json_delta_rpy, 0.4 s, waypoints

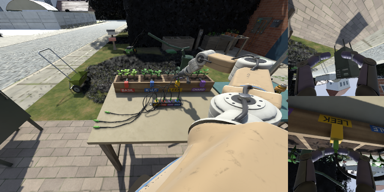R 368 -772 949, 51 -37 -78, 58 81 -1, 7, tips 0 -12 130, 0 12 131. L 307 564 992, 57 3 -82, 7 99 8, 25, tips 0 21 130, 0 -20 130. Base. Head -46 40. Camera 79 -62 1363, 53 -55 -64, -72 -70 0

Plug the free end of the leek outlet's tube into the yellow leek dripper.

{"right": {"position": {"x": -0.7, "y": 0.3, "z": 0.3}, "rotation": {"roll": 0.1, "pitch": 0.3, "yaw": 0.4}, "grip": 0.00, "thumb": {"thumb_x": 0.0, "thumb_y": 22.7, "thumb_z": -19.3}, "index": {"index_x": 0.0, "index_y": -33.9, "index_z": -32.0}}, "left": {"position": {"x": 0.2, "y": 0.1, "z": -0.2}, "rotation": {"roll": -0.5, "pitch": -0.1, "yaw": -0.1}, "grip": 0.19, "thumb": {"thumb_x": 0.0, "thumb_y": 0.0, "thumb_z": 0.1}, "index": {"index_x": 0.0, "index_y": -0.8, "index_z": 0.8}}, "base": {"forward": -0.1, "left": 0.1, "turn_left": 0.0}}
